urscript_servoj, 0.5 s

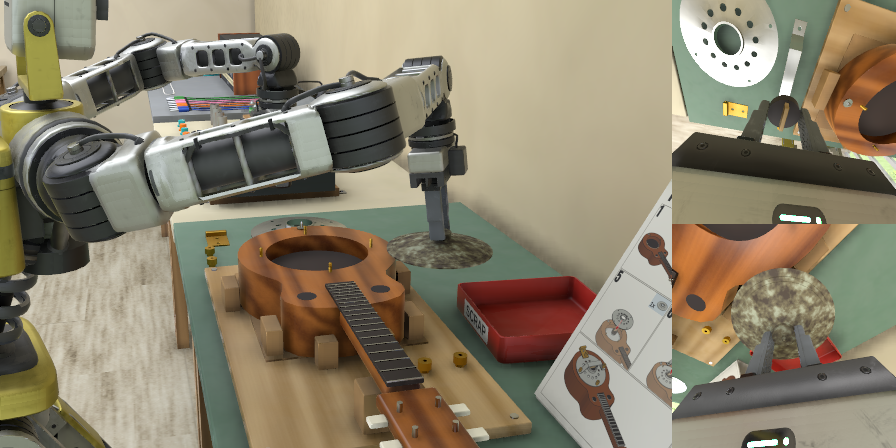R joints 110 38 -103 84 -82 91 -89, 522 -223 124, 9 -10 -99, 73 69 0, 30. L joints 104 35 -89 99 -78 96 -131, 439 125 131, 0 0 -100, -27 -96 0, 41. Torso joints 348. Base. Camera -146 -1092 485, 47 82 -31, 87 -50 0
servoj([1.9152, 0.6635, -1.8042, 1.4656, -1.4338, 1.5845, -1.5566]) # right
rq_move(185) # right
servoj([1.8066, 0.6044, -1.5619, 1.7211, -1.3563, 1.6818, -2.2847]) # left
rq_move(160) # left
set_torso([0.348])
set_base([0.000, 0.000, 0.0000])

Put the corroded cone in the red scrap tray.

servoj([1.7772, 0.5757, -1.8046, 0.9594, -1.4811, 1.5030, -2.0852]) # right
rq_move(203) # right
rq_move(183) # left
set_base([0.000, 0.000, -0.0001])
